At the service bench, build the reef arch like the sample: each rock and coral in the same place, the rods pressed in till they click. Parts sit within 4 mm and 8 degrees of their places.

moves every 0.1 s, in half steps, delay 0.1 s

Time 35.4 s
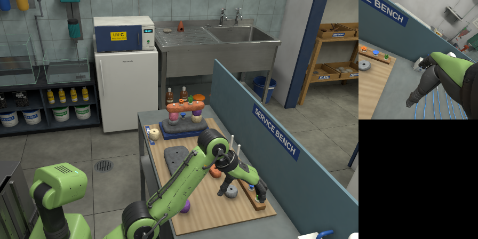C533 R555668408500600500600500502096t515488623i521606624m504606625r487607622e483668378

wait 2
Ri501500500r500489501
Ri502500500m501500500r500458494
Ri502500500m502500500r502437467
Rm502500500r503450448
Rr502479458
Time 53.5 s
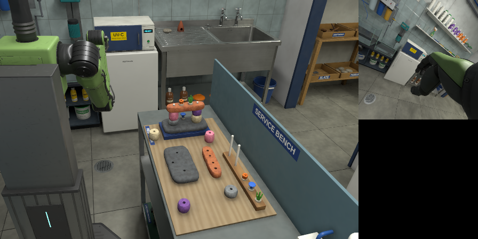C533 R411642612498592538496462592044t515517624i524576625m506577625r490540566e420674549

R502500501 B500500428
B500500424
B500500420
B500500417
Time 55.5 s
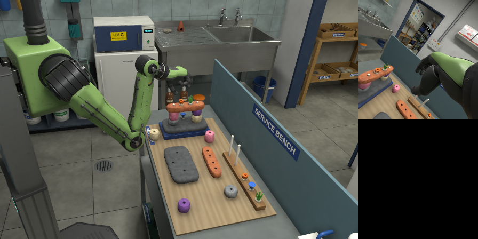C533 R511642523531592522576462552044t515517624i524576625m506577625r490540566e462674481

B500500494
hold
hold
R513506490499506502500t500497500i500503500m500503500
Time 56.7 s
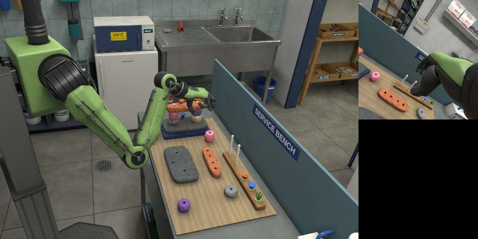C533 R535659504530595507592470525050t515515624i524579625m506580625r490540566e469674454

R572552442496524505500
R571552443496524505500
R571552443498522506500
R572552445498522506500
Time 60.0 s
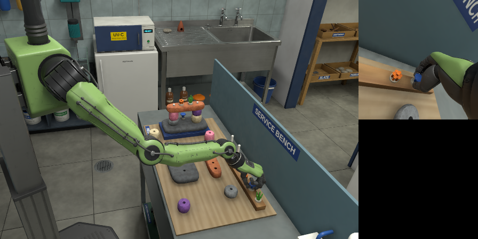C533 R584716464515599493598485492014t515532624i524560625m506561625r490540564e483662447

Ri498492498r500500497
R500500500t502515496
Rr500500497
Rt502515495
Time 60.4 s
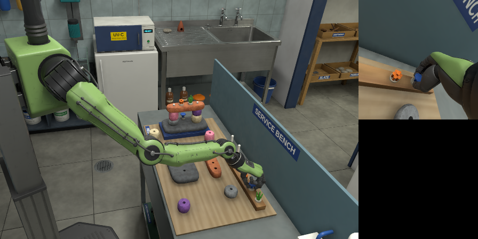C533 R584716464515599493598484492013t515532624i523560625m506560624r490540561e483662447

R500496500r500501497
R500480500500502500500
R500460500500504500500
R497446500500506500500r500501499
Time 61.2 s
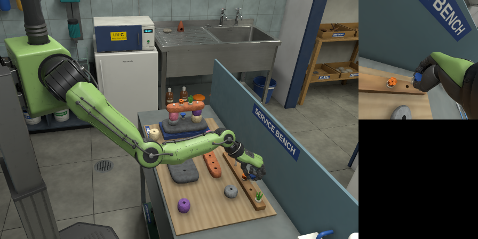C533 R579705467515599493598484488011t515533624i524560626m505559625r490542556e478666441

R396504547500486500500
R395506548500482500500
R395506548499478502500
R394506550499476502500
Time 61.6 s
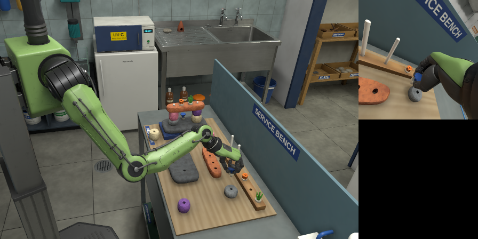C533 R558705476517598495599483500011t515533624i524560626m505559625r490543556e464674434

R393506552502474501500
R393506552502472501500
R394506550500470503500
R394506550499470502500
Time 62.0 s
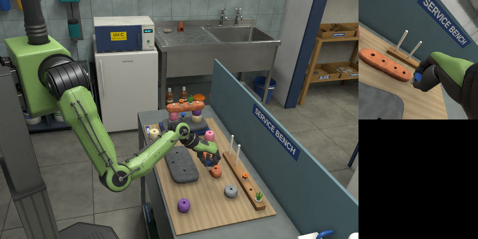C533 R536706485517599498597484518011t515533624i524560626m505559625r490543556e451680431

R394506550500468500500
R397506550500468500500
R405506546500470500500
R425506536502478501500
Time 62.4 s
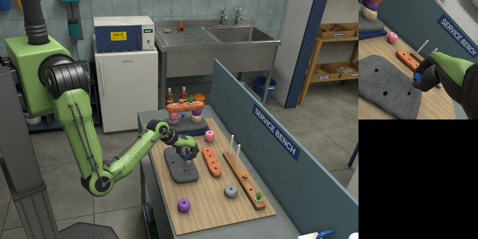C533 R514706495517599501590484540011t515533624i524560626m505559625r490543556e434685433

R448508526502484501500
R473508515
Ri497489496
hold
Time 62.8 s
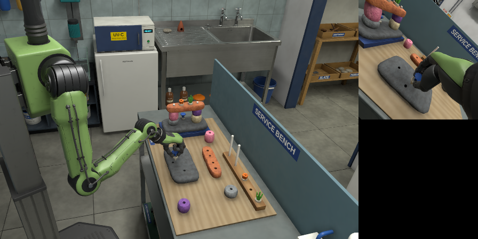C533 R505708499517599503586484548011t515533624i524560626m505559625r490543556e428687435

hold
hold
R493506502499498502500
R489514504500496500500
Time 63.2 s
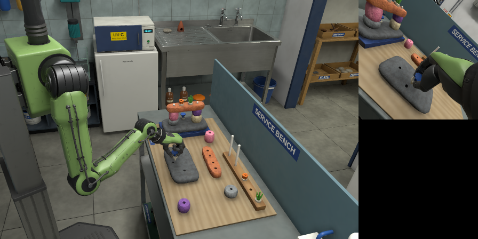C533 R505708500516599503586484548011t515533624i523560626m505559624r490543556e427687436

R488520506500494500500
R489518504
R496516502
R503514500t501514496m501496499
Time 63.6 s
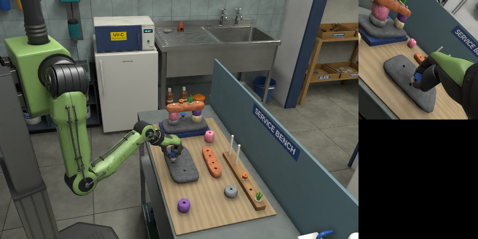C533 R503711501516599504585484551011t515533624i523560626m505559624r490543556e424687436

R504514501
R502514501
hold
hold
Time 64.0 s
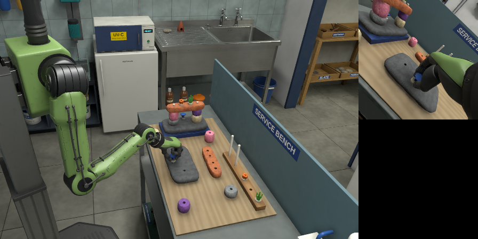C533 R503714500516599504585485551011t514533624i523560626m506559625r490543556e424687436

R502500501
hold
hold
hold
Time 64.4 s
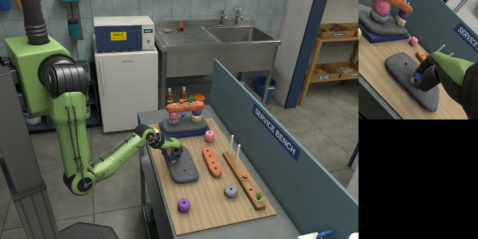C533 R503715501516599504585485551011t514533624i523560626m506559625r490543556e424687436

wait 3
Rt503515495
hold
hold
R502508501500498500500t502507498i499494498m500497499
R499514502t499500500i500499500m500499500
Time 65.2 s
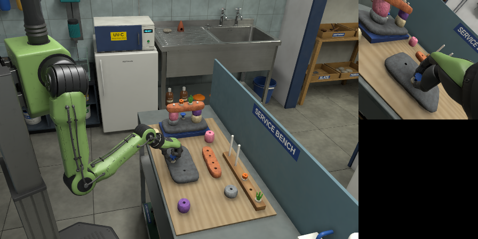C533 R504715501516599504584484551012t514533624i523560626m506559625r490543556e424687436

R499512502t500499500i500502500m500502500
Rt500498500i500503500m500503500
Rt501496500i500504500m500504500
R500500500t501492500i500509500m500509500r500499502
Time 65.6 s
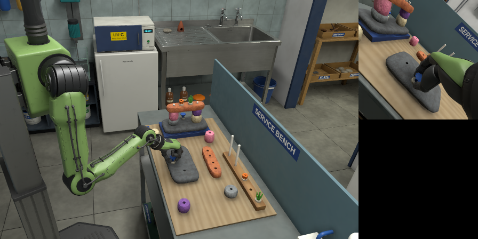C533 R503716501516599504584484552018t514530624i523563626m506562625r490543556e423687436

R500490500t501483500i500514500m500515500r500499505
R503476500500502500500t501488500r500499505
R512454501500504500500t501494500r500499506
R527438508500508500500m500502500r500499505
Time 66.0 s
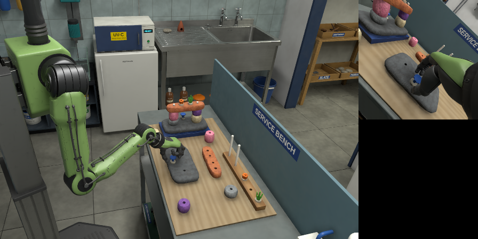C533 R504711501516599503585484550045t515516624i523576626m506577625r490541562e426687437

R556444515502512501500r500499504
R584460521503514500500
R597470524503516500500
R600470524503514500500r500500501
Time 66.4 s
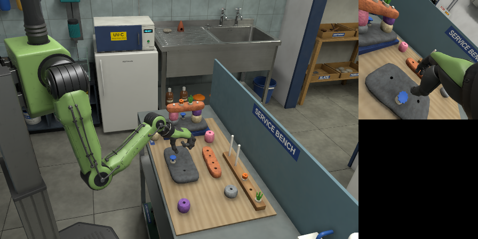C533 R520702505516599504589484542045t515517624i523577626m506577625r490540565e442686445

R597468521502514501500
R597468521503512500500
R599468522503512500500
R599470522503510500500
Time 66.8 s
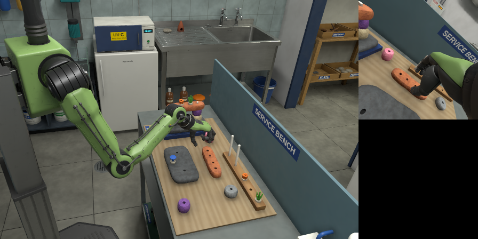C533 R540696510516599503593484533045t515517624i523577626m506577625r490540566e459680455

R599468522501508498500
R597470521501508498500
R593470520503506500500
R584474519502506497500
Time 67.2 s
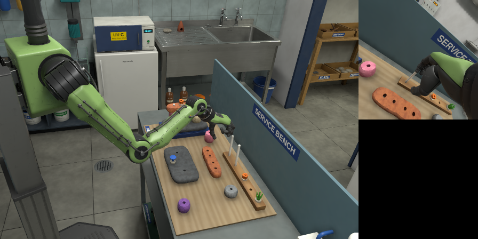C533 R561689515516599504595484527045t515517624i523577626m506577625r490540566e473670466

R563490513502502497500
R538506506
R516508502
hold
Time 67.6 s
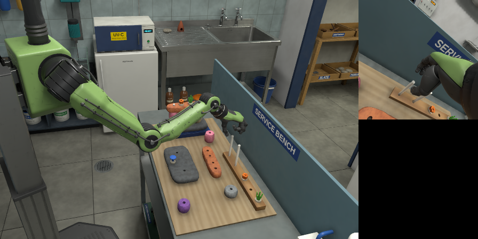C533 R570689517517598504595483526045t515517624i523577626m506577625r490540566e479664470

hold
hold
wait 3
R498500499
hold
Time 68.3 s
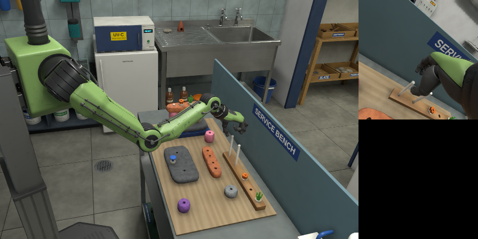C533 R570689517517598505595482526045t515517624i523577626m506577625r490540566e479665469

hold
hold
R496522502t500508500i500494500m500491500
R495544504500498500500t500511500m500489500
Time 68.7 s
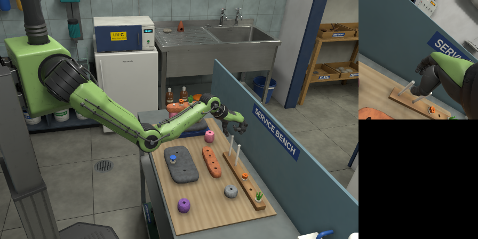C533 R570690517517598505595482526042t515518624i523575626m506575626r490540566e478665469

R495558504500496500500t500504501i500494500m500494500
R499558502t500503500i500494500m500497500
R499554502500498500500t500500499i500498500m500498500
R500542500500498500500t500507499i500496499m500495499r500500499
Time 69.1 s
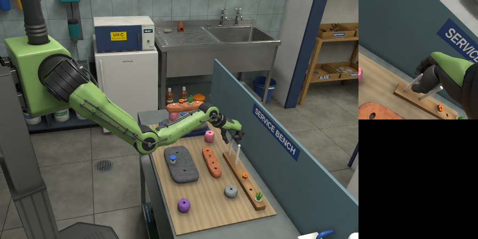C533 R569702517517598505594482528027t515525624i523568626m506567626r490540566e476667469

R500524500t500502499m500498499r500500499
Rt500507499i500495499m500497499r500500498
Rt500499500i500501500m500502500r500500501
Rt500498501r500500501
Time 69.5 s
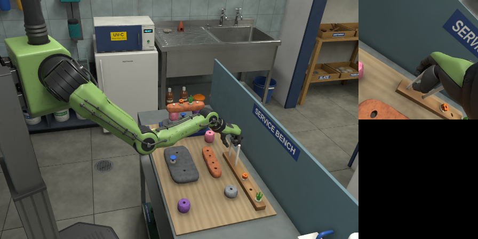C533 R569705517517598505594482528019t515530623i523564625m506564625r490540565e476668469

Rt500504501i498497500m498496500r500497499
Rt499504501i498497500m498496500r500497499
Rt500505501i499497500m498496501r500497499
Rt501506500i500497500m499496500r500497499
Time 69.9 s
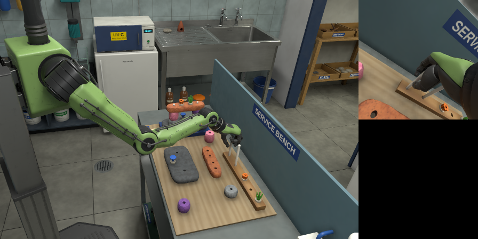C533 R569705517517598505594482528015t515532625i522563625m504561625r490537565e476668469

Rt501507499i500497500m500496500r500498500
Rt501505499i500497500m500496500r500498500
Ri499497500m500496500r500498501
Rt500501500i499497500
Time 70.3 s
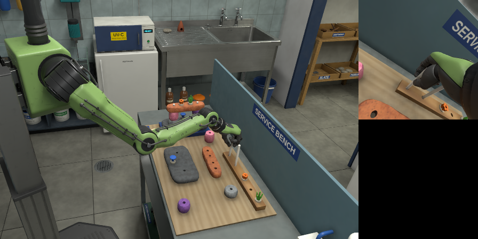C533 R569705517517598505594482528005t516538624i522559625m504557625r490535565e476668469

Ri500497500r501499502
Rt499503500i500497500r501499502
Rt499505500i500497500m500498500
Rt499506499i500497500
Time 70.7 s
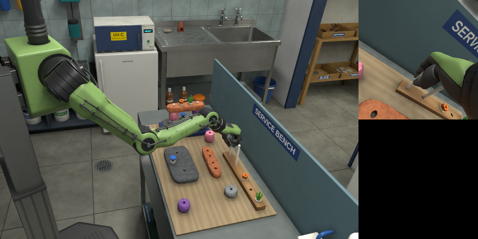C533 R569705517517598505594482528003t515539625i521558626m504555626r491533567e476668469

Rt499506499m501497500
R500498500t499506498m501496499
R500482500t499504498i499496499m501495497
R500462500500502500500
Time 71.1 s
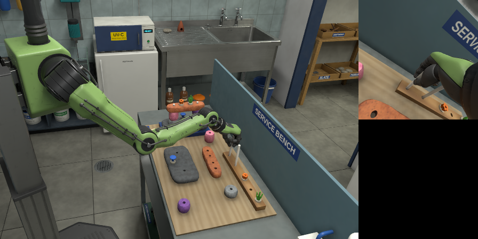C533 R569705517517598505594483528002t515540625i522557626m504555626r491533567e476668469

R500446500
R494446501500502500500
R472456504500500500500
R442470506500496500500
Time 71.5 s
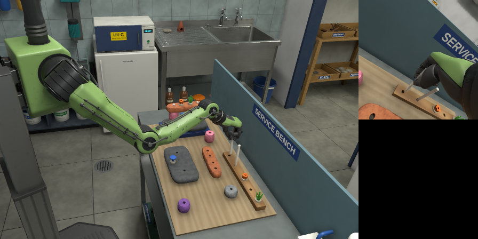C533 R567693518517598505595482527002t515538625i521556626m505554625r491533567e476667468

R413484509500490500500
R396492511500486500500
R389496514499484502500
R389498514499484502500
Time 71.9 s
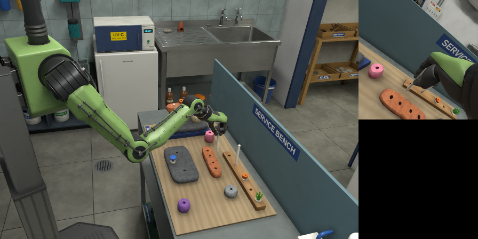C533 R547691519517598506592482536002t515538625i521556626m505554625r491533567e464677465

R392498513499482502500
R399498514500482500500
R422500511500486500500
R446504509500490503500
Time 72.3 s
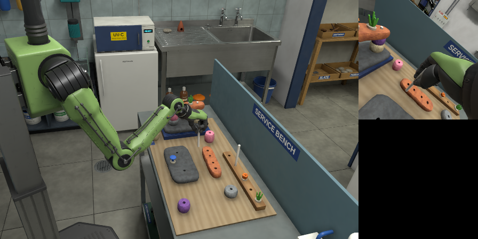C533 R527690521516598508587482546002t515538625i521556626m505554625r491533567e451683463

R472502507
hold
R499500502500498500500
hold
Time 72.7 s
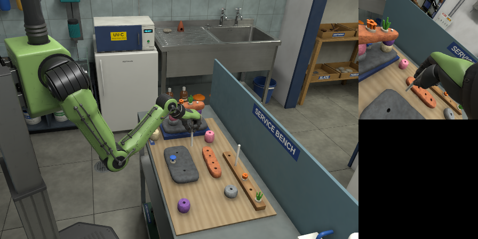C533 R523691522515599509586483548002t515538625i521556626m505554625r491533567e448684464

R500500500
hold
hold
hold
R479506494502500501500
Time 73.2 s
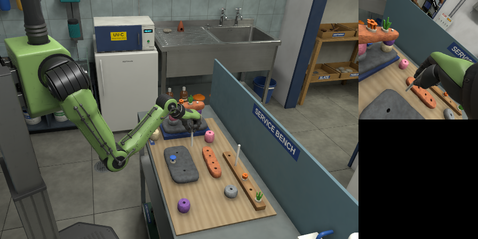C533 R523691522515598508586483548002t515538625i521556626m505554625r491533567e448684464

R456512489505500504500
R439518484506500505500
R437520484506500505500
R448524488
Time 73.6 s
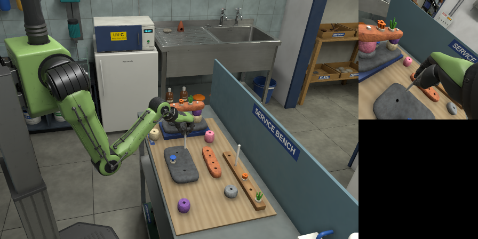C533 R512694519513598512586483548002t515538625i521556626m505554625r491533567e438687459

R466526492503500502500
R482528497
R493528500
R499528502499498502500
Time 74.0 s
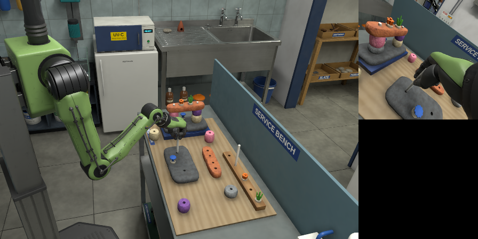C533 R508700518512598514586483548002t515538625i521556626m505554625r491533567e432689456

R500526500
R500514500500500500500
R500506500
hold
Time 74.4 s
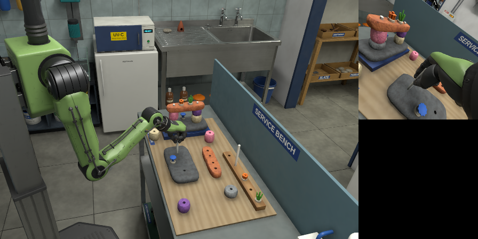C533 R508703518511598513586484548002t515538625i521556626m505554625r491533567e431689455

hold
hold
R500498500t499501500i500499500m500501500
Rt501500500i500499500m500499500
R500494500501500498500t500499500i500501500m500501500
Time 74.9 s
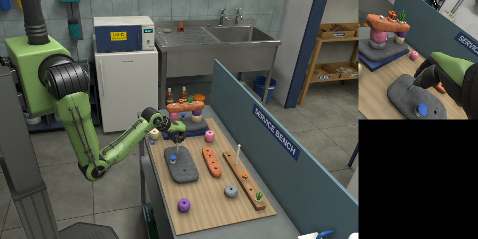C533 R508703518511598513586484548003t515537625i521556626m505555625r491533567e431689455

R500490500501498496500t500497500i499503500m500502500
R498474499500496493500t500496500i499504500m500504500
R498456499501494488500t500493500i500507500m500508500r500502500
R497438498503494482500i502505499m501507500r499504500
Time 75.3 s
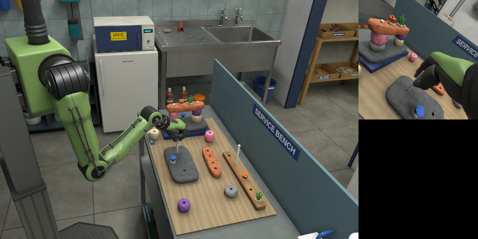C533 R508698518516598515584479550012t515533625i520561626m505559625r491533567e431689455

R495434494505494481500t500497499r499505499
R491452483502496484500i502500499r499504500
R490476477501500488500m501500500r500503499
R493492482i501500500r500502500
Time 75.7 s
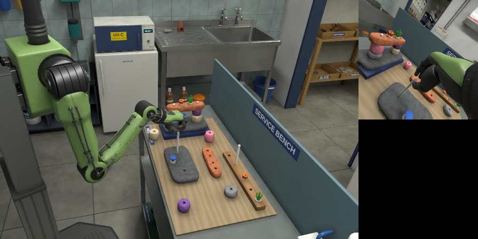C533 R507687515527595517580468552018t515530624i523563625m506563625r490539566e430689451

hold
R500500500500500500500
hold
hold
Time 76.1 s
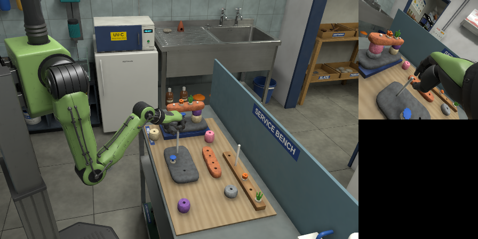C533 R506687514527595518579468551018t515530624i523563625m506563625r490540566e429689450

hold
hold
R500512500
R499524502
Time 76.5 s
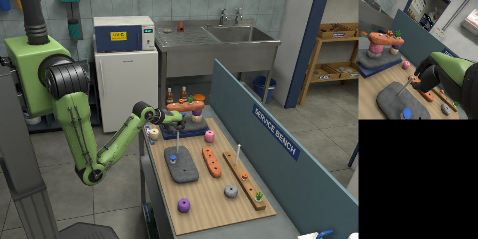C533 R506688514527595518579467551018t515530624i523563625m506563625r490540566e429689449

R499528502
R500526500
R498528499
R500534497
